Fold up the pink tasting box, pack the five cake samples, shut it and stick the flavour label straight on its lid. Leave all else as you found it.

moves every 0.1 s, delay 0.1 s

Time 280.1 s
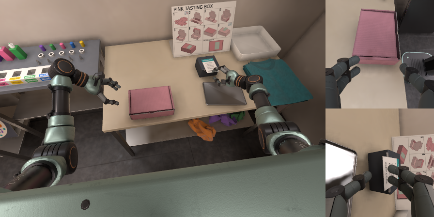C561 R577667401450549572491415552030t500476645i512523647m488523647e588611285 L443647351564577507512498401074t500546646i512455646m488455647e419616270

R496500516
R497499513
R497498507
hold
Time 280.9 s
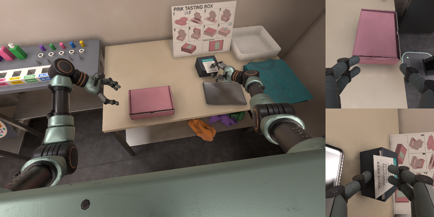C561 R575667408451549572491415552030t500476645i512523647m488523647e583604297 L443648351564576507512498401074t500546646i512455646m488455647e419616269

hold
R499498497
R499497497
hold
hold
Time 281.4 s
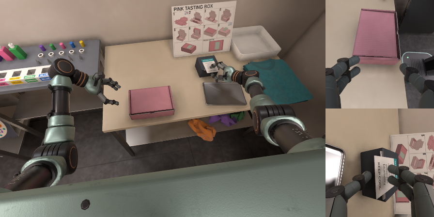C561 R575667408451549572491415552030t500476645i512523647m488523647e583605296 L443647351564576507512498401074t500546646i512455646m488455647e419616269

hold
Rt500505500i500495500m500495500
hold
Rt500505500i500495500m500495500
Rt500505500i500495500m500495500
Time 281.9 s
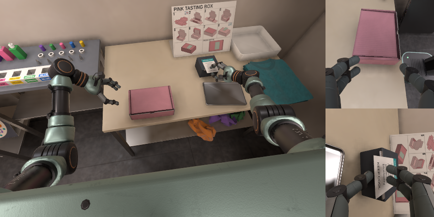C561 R575667408451549572491415552022t500480645i512519647m488519647e583605296 L443648351564576507512498401074t500546646i512455646m488455647e419616269

Rt500505500i500495500m500495500
Rt500505500i500495500m500495500
Rt500505500i500495500m500495500
Rt500505500i500495500m500495500
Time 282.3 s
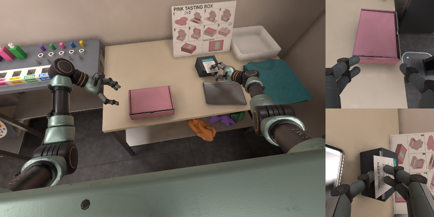C561 R575667408451549572491415552011t500485645i512514647m488514647e583605296 L443647351564576507512498401074t500546646i512455646m488455647e419616270

Rt500505500i500495500m500495500
Rt500505500i500495500m500495500
Rt500505500i500495500m500499500
R499498498t500503500i500497500m500498499
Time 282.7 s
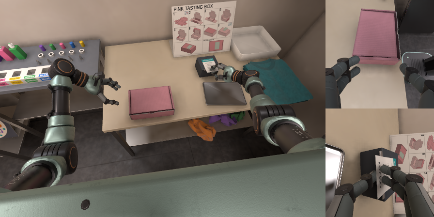C561 R575667408451549572491415552002t500490646i512508647m488510648e583605296 L443647351564576507512498401074t500546646i512455646m488455647e419616270

Rt500503498i500498499m500495498
Rt500505497i500496498m500492497
Rt500508496i500495497m500491497
hold
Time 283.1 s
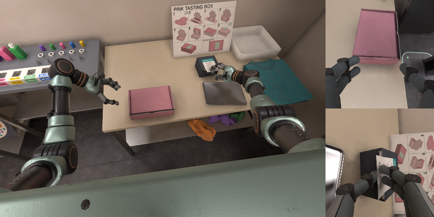C561 R575667408451549572491415552000t500492645i512507646m488510647e583605296 L443648351564576507512498401074t500546646i512455646m488455647e419616270

Ri500495498m500491497
hold
hold
R501495496
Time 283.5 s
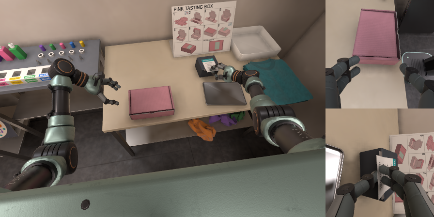C561 R575667408451549572491415552000t500493645i512506646m488510647e583605296 L443647351564576507512498401074t500546646i512455646m488455647e419616270

R501491493
R501489490
R501486490i500494497m500493497
R501485490t500503498i500496498m500496498
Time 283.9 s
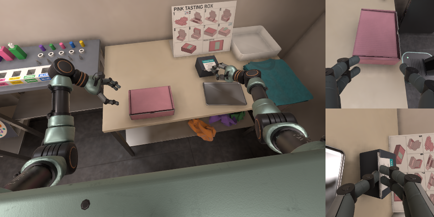C561 R576664405451550572491415552000t500494645i512507646m488507647e586608291 L443647351564576507512498401074t500546646i512455646m488455647e419616269

R502485490
R501490493500499500500
Rm500497499
hold
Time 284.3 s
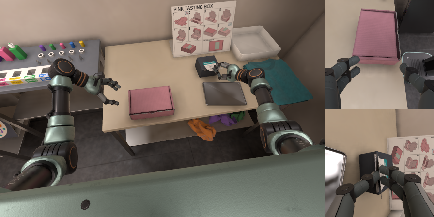C561 R576660403451550571490415552000t500493644i512506646m488507646e589611285 L443647351564576507512498401074t500546646i512455646m488455647e419616270

hold
R500486496t500503499i500498499m500498499
R500474494t500501500i500499500m500499500
R501468493t500499500i500501500m500501500
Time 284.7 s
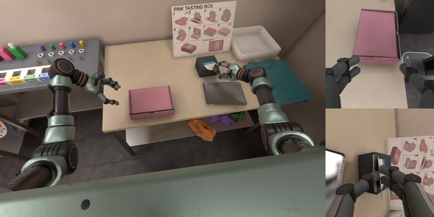C561 R576656402450550571490415552000t500493645i512506646m488507647e590611284 L443648351564576507512498401074t500546646i512455646m488455647e419616269

R500471493t500498500i500502500m500502500
R500481495t500498500i500502500m500502500
Rt500498500i500502500m500502500
hold
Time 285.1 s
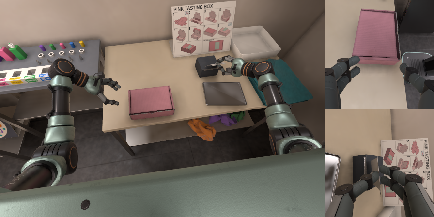C561 R576647400450550571490415552001t500491645i512508646m488509647e595611280 L443647351564576507512498401074t500546646i512455646m488455647e419616270

hold
hold
hold
hold
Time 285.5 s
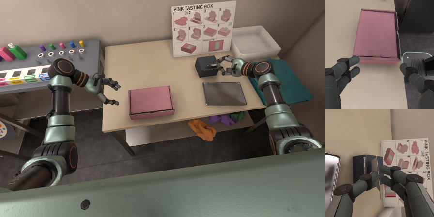C561 R576647400450550571490415552003t500490645i512509646m488510647e595611280 L443647351564576507512498401074t500546646i512455646m488455647e419616270

hold
B500501499
B500503497
B500504495
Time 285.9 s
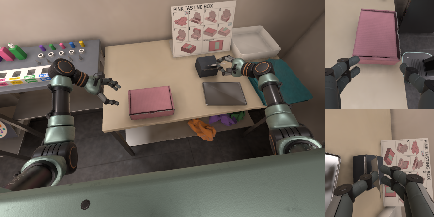C561 R576647400450550571490415552003t500490645i512509646m488510647e595611280 L443647351564576507512498401074t500546646i512455646m488455647e419616270

Rt500500499 B500506494
B499507493
B499508492
B499509491
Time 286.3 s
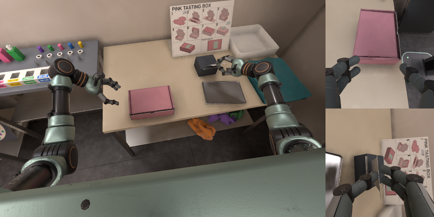C561 R576647400450550571490415552002t500490644i512509646m488510647e595611280 L443648351564576507512498401074t500546646i512455646m488455647e419616269

B500510490
B500510490
Rt500500501 B500510489
B499510489
